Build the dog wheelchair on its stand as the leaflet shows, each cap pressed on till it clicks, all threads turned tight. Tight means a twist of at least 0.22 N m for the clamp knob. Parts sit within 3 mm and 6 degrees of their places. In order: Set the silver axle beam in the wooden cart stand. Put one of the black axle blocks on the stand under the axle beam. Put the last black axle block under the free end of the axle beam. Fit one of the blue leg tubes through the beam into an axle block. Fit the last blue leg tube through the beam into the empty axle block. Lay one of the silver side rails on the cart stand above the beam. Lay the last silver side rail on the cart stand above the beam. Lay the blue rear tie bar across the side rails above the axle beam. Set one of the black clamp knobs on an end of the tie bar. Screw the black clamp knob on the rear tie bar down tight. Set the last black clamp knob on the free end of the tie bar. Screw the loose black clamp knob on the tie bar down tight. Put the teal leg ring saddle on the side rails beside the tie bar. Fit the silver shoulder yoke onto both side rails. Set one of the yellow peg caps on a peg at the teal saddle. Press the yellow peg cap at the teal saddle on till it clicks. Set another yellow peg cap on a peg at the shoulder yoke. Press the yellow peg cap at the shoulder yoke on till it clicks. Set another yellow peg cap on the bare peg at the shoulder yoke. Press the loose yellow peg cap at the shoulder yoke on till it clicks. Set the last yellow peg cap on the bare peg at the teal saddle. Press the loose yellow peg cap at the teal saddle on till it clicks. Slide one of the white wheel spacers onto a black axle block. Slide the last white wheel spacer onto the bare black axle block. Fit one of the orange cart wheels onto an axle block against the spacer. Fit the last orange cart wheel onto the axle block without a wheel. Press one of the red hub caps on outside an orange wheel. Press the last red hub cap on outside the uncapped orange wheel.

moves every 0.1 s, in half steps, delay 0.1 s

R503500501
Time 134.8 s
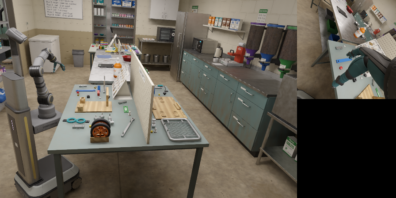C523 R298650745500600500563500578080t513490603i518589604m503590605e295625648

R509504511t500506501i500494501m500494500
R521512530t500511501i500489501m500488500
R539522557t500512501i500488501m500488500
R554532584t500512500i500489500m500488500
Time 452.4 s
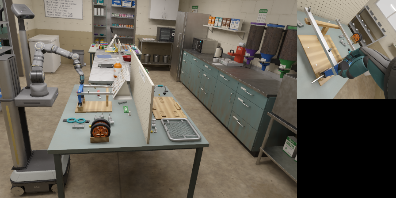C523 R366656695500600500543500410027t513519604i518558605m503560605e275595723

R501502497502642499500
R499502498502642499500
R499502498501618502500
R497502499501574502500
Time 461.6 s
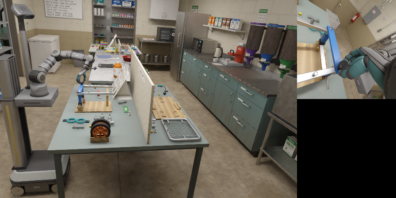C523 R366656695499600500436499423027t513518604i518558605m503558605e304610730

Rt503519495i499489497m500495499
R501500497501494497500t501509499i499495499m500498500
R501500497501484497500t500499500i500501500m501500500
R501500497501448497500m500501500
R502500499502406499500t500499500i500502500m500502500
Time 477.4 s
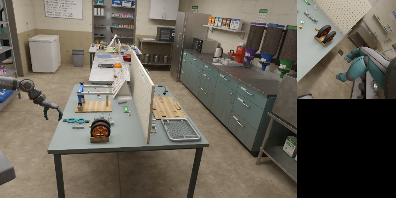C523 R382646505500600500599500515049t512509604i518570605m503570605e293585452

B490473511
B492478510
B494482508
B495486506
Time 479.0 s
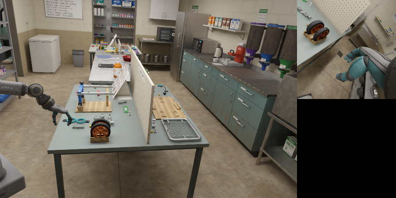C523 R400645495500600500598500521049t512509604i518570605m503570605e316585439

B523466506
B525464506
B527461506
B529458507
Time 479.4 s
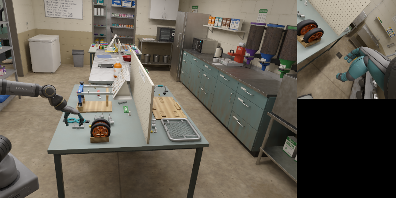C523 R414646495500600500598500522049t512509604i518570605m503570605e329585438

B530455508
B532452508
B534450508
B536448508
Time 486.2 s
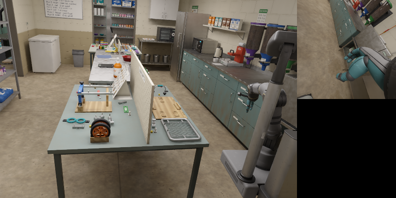C523 R685646582500600500558500581049t512509604i518570605m503570605e659585483

B545446564
B546445566
B547443567
B548442568
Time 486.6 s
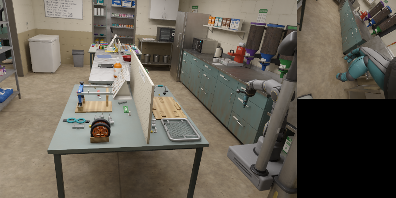C523 R686646603500600500542500591049t512509604i518570605m503570605e678585501

B549441570
B550441571
B550440571
B553438569
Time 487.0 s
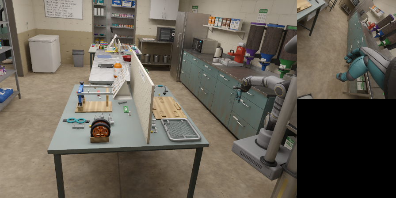C523 R683646630500600499521501598049t512509604i518570605m503570605e700585530

B552439571
B551440573
B550440573
B550440573
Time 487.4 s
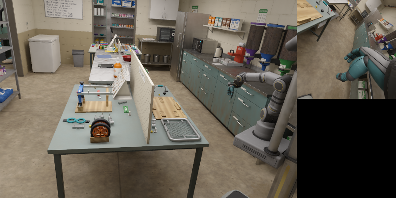C523 R674646650500600500500500600049t512509604i518570605m503570605e711585558

B550440573
B550440572
B549440571
B548441570
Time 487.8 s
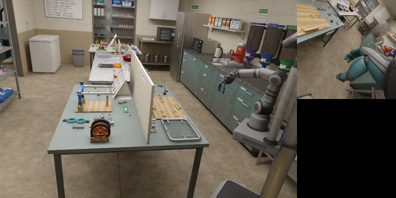C523 R660646669500600500479500598049t512509604i518570605m503570605e716585587

B548442569
B548443567
B547444566
B545446565
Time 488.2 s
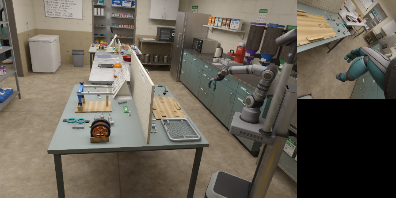C523 R645646685500600500460500592049t512509604i518570605m503570605e716585615

B543447563
B542448561
B541450559
B539452557
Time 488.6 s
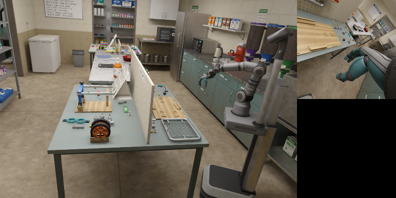C523 R628646696500600500444500583049t512509604i518570605m503570605e711585640

B537454554
B536455552
B534458549
B532460546
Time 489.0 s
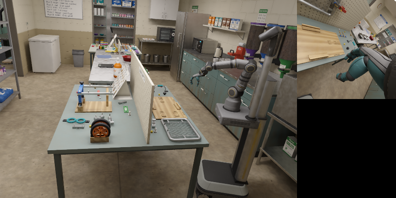C523 R612646703500600500432500573049t512509604i518570605m503570605e702585660

B530463543
B528465541
B525468538
B523470535
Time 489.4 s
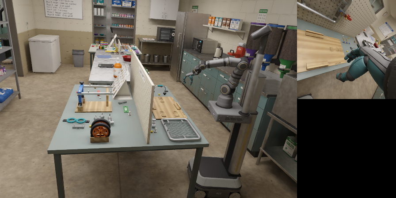C523 R599646706500600500424500565049t512509604i518570605m503570605e696585672

B521473531
B519475528
B516479524
B514482521
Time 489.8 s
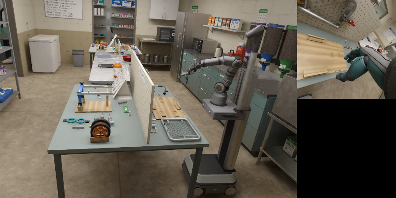C523 R589646708500600500418500558049t512509604i518570605m503570605e689585683

B511485518
B509487514
B507491510
B505494507
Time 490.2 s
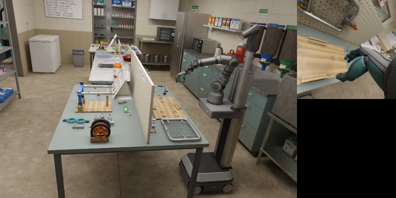C523 R583646709500600500415500553049t512509604i518570605m503570605e683585689

hold
hold
hold
hold
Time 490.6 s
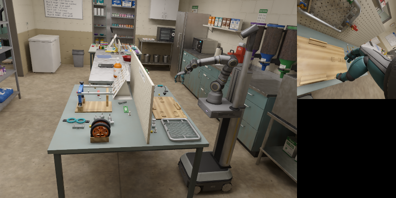C523 R582646709500600500415500552049t512509604i518570605m503570605e683585690

hold
R493510520
R489520541
R480536571
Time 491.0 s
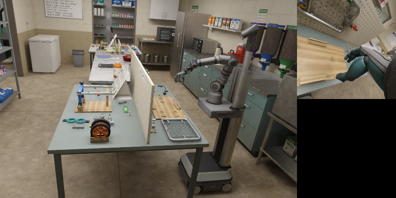C523 R582647711500600500415500552049t512509604i518570605m503570605e682585691

R473548596
R469558613
R467562624
R466564627
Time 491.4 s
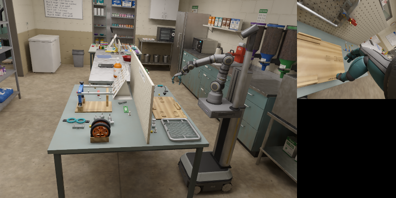C523 R578654725500600500415500552049t512509604i518570605m503570605e675583696

R464564627
R465564629
R465564629501498502500
R467564629
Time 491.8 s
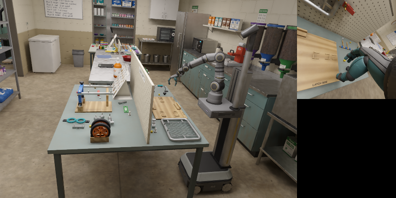C523 R572665746500600500415501552049t512509604i518570605m503570605e663582709

R467564629
R465564629
R465566629502500499500
R467564624
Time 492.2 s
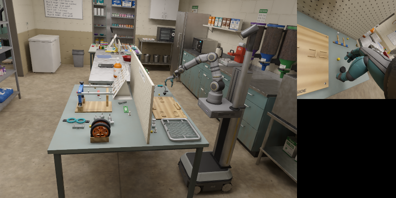C523 R565677769500600499414500551049t512509604i518570605m503570605e650589730

R470564614
R477558590
R484550561
R491532532
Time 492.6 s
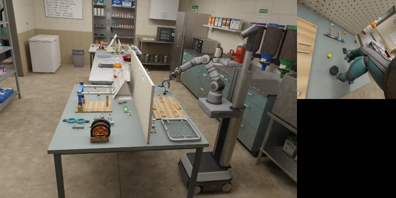C523 R561687785501600500414501551049t512509604i518570605m503570605e644598743

hold
hold
hold
hold
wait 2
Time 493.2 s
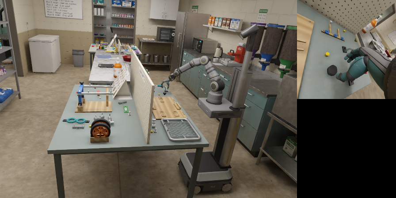C523 R561689787500600500414500551049t512509604i518570605m503570605e643600744

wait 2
R500512496500488500500
R501524493500476500500
R501534491500468500500
R501538493500466500500
R500542496500476500500
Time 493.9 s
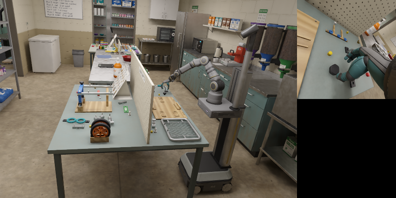C523 R561693786500600500408500540049t512509604i518570605m503570605e645603750

R500544496
R499544498
R499540498
R500528500
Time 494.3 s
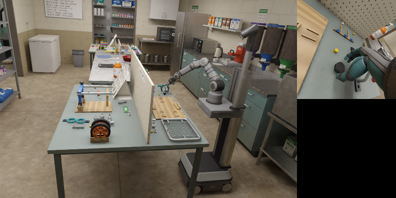C523 R561700785500600500406500533049t512509604i518570605m503570605e645607754

R499514498
hold
hold
hold
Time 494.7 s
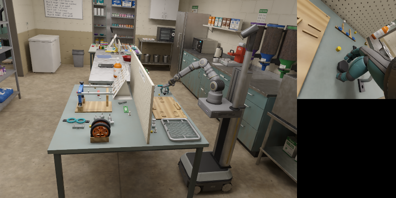C523 R561702785500600500406500533049t512509604i518570605m503570605e644608754

Rt500504500i500497500m501497500
Rt500507500i500495500m501495500
Rm500495500
Ri500495500m500495500
Rt500504500i500495500m500495500
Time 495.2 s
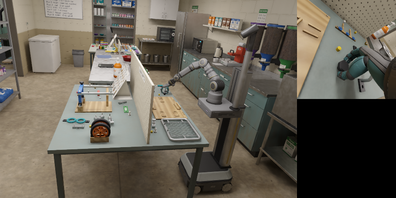C523 R561702785500600500406500533037t512515604i518565605m504565605e644608754

Ri500495500m500495500
Rt500503500i500495500m500495500
Rt500501500i500497500m500495500
Rt500499500i499500500m500495500
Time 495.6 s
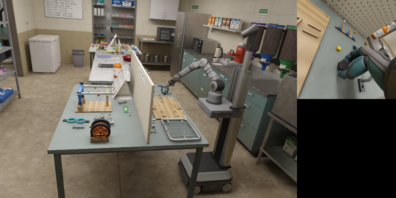C523 R561702785500600500406500533031t512516604i518560606m504559605e644608754

Rt501504500i499497500m500500499
Rt501509499i500494499m500500499
Ri500495499
Rt500509499i500494499m500497500
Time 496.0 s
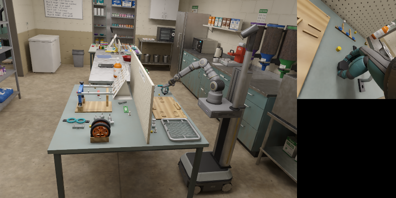C523 R561702785500600500406500533030t513517605i518559606m504559605e644608754

hold
hold
Rt501509498i500493498m500497499
hold
hold
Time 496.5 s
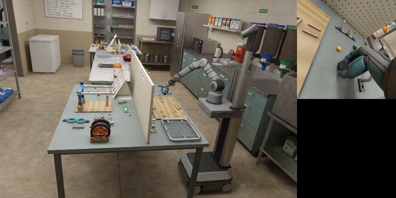C523 R561702785500600500406500533029t512517605i518559606m503559605e644608754

Rt501510498
R500488500
R500466500
R500438500t501511498e529478497
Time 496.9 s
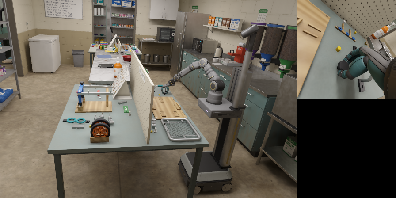C523 R561701785500600500406500533029t512517604i518559605m503558605e645607754

R497416499e536472492
R505404485500492500500i499493499m500497499e547466489
R516400461500480500500e561462485
R534410430500462500500e578462489
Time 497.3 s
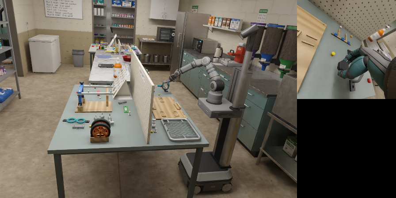C523 R562686783500600500404500529029t512517604i518559606m503558605e652602752

R547428400500446500500t501512498i499492498
R555442382499434498500
R559452371497430499500i500492498
R560454369497428499500
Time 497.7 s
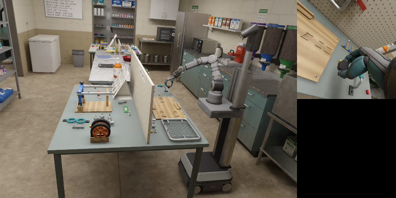C523 R570675766500600501400500497029t512517604i517559606m503558605e666598751

R560456369498428501500
R560454369498428501500
R561454371497428499500
R561454371499428498500
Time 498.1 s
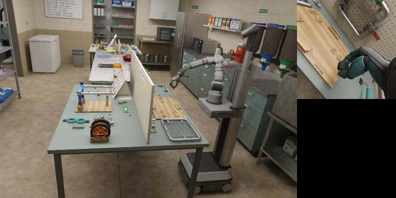C523 R581668745500600501409500459029t512517604i518559606m503558605e678599751

R561454371499428498500
R560456369499428498500
R560456369497428499500
R560454369497428499500
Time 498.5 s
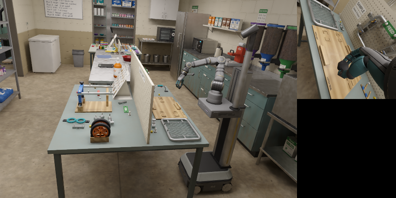C523 R591661724500600501432501426029t512517604i518559606m503558605e683601753

R560454369497428499500
R560454369497428499500
R560454369497428499500
R560454369497428499500
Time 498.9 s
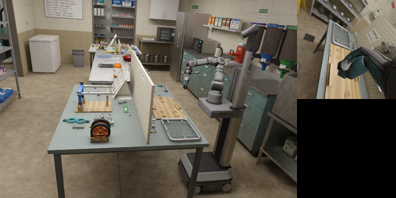C523 R601653703500600501467501406029t512517604i518559606m503558605e679604756

R560454369497428499500
R558456374497430499500
R555460382499436498500
R547466400499446498500
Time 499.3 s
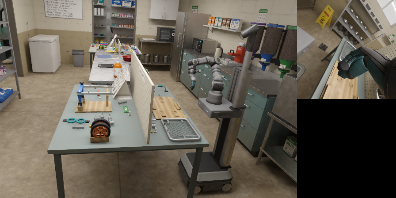C523 R611646682500600501505501400029t512517604i518559606m503558605e667603756

R536474425499458498500
R521482452497474499500e464490482
R510490476
hold
